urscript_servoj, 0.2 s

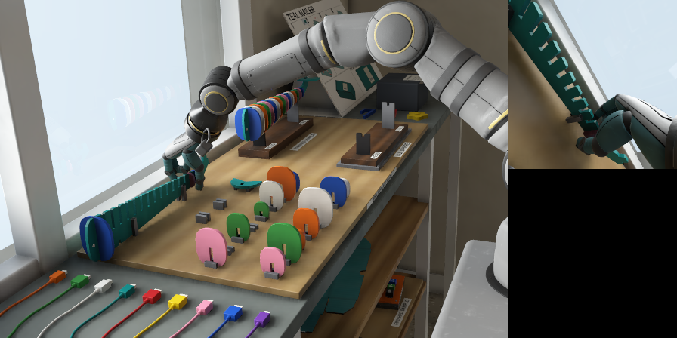R joints 21 49 22 67 -39 32 10, 668 -109 33, -1 -25 -97, 100 0 -1, 17, tips 13 19 104, 13 60 105, 6 37 60. Torso joints 517. Base. Camera 52 847 457, 42 -84 -34, -90 -43 -6
servoj([0.3719, 0.8572, 0.3765, 1.1672, -0.6857, 0.5565, 0.1743])
rq_move(201)
set_thumb([0.013, 0.019, 0.104])
set_index([0.013, 0.060, 0.105])
set_middle([0.006, 0.037, 0.060])
set_torso([0.517])
set_base([0.000, 0.000, 0.0000])

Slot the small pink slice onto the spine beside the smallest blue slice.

servoj([0.3781, 0.8492, 0.3874, 1.1618, -0.6736, 0.5834, 0.1579])
set_thumb([0.012, 0.019, 0.104])
set_index([0.013, 0.059, 0.105])
set_middle([0.005, 0.037, 0.067])
set_base([0.000, 0.000, -0.0001])
